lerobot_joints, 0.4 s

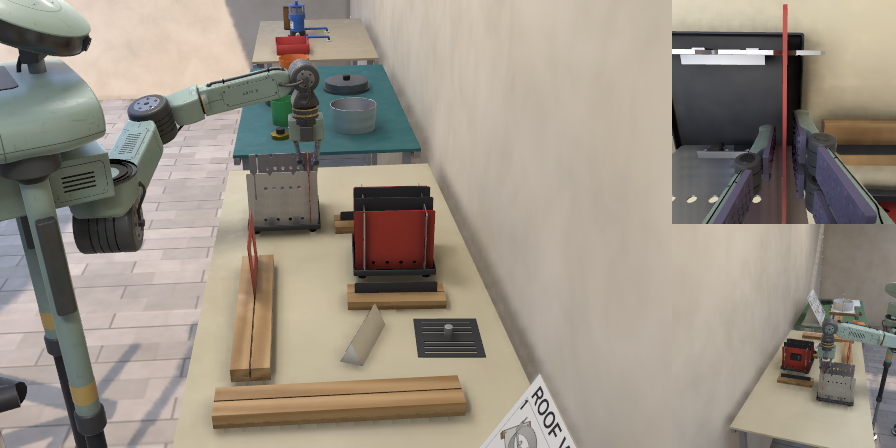R joints -63 103 81 81 -102 -100 97, 762 201 126, 1 -1 -100, 89 -46 1, 14. Torso joints 616. Base. Camera -16 -1260 805, 45 77 -45, 86 -51 -2
{"j1.pos": -62.7, "j2.pos": 103.1, "j3.pos": 81.4, "j4.pos": 81.3, "j5.pos": -101.9, "j6.pos": -99.7, "j7.pos": 96.8, "grip.pos": 12, "t1.pos": 615.5, "forward.pos": 0.0, "left.pos": 0.0, "turn_left.pos": 0.0}

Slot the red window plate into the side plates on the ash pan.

{"j1.pos": -61.0, "j2.pos": 107.2, "j3.pos": 78.4, "j4.pos": 76.5, "j5.pos": -104.8, "j6.pos": -104.7, "j7.pos": 98.2, "grip.pos": 25, "t1.pos": 617.3, "forward.pos": 0.0, "left.pos": 0.0, "turn_left.pos": 0.0}
